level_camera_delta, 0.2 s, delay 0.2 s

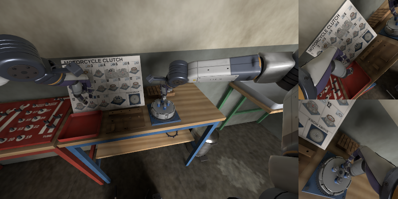R 77 370 449, 0 100 -1, -12 0 99, 1, tips 14 35 124, 16 56 125, 6 45 63, -10 41 56, -22 42 51. L -252 275 325, 0 100 0, -9 0 -100, 11, tips 15 -28 124, 15 -66 126, 7 -43 74, -10 -40 66, -22 -39 59. Base. Camera 1308, 0 65 76, 100 0 0

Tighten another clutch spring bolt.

R501501499499604499499t502515495i502486494m500500499r499501499l501499501 L500500500500500500501t500500500i500500500m500500500r500500500l501500500 B500500500
